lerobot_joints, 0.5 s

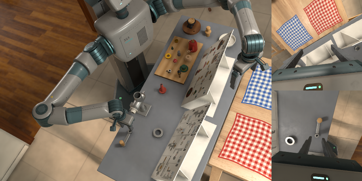R joints 116 70 -117 133 -85 82 -54, 430 -358 868, 0 0 -100, -91 -41 0, 46. L joints 117 23 -104 63 113 -98 39, 717 194 1085, 0 0 -100, 0 -100 0, 128. Torso joints 592. Base. Camera 1057 -450 2275, -47 17 -86, 62 76 -19
{"right_j1.pos": 116.0, "right_j2.pos": 69.9, "right_j3.pos": -116.9, "right_j4.pos": 132.8, "right_j5.pos": -85.4, "right_j6.pos": 82.4, "right_j7.pos": -53.8, "right_grip.pos": 36, "left_j1.pos": 117.0, "left_j2.pos": 23.1, "left_j3.pos": -104.2, "left_j4.pos": 63.3, "left_j5.pos": 113.3, "left_j6.pos": -98.4, "left_j7.pos": 38.8, "left_grip.pos": 100, "t1.pos": 592.1, "forward.pos": 0.0, "left.pos": 0.0, "turn_left.pos": 0.0}

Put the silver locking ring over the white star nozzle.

{"right_j1.pos": 110.0, "right_j2.pos": 69.4, "right_j3.pos": -120.3, "right_j4.pos": 132.7, "right_j5.pos": -92.8, "right_j6.pos": 76.9, "right_j7.pos": -52.5, "right_grip.pos": 36, "left_j1.pos": 116.8, "left_j2.pos": 23.3, "left_j3.pos": -104.2, "left_j4.pos": 63.6, "left_j5.pos": 113.2, "left_j6.pos": -98.1, "left_j7.pos": 38.9, "left_grip.pos": 100, "t1.pos": 594.8, "forward.pos": 0.0, "left.pos": 0.0, "turn_left.pos": 0.0}
